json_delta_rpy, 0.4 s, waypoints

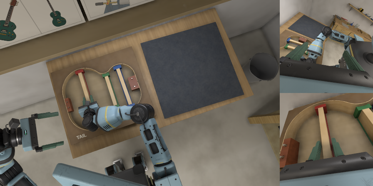R 600 31 44, 79 0 -61, 0 -100 0, 34. L 431 90 478, -10 -90 -42, -97 0 23, 110. Base. Camera 331 -211 1271, 16 -6 -99, -33 -94 0

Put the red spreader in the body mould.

{"right": {"position": {"x": 0.0, "y": 0.0, "z": 8.0}, "rotation": {"roll": 0.1, "pitch": 0.4, "yaw": 0.0}}, "left": {"position": {"x": 0.2, "y": 0.1, "z": -1.1}, "rotation": {"roll": 0.0, "pitch": 0.1, "yaw": 0.1}}, "base": {"forward": 0.1, "left": 0.3, "turn_left": 0.0}}
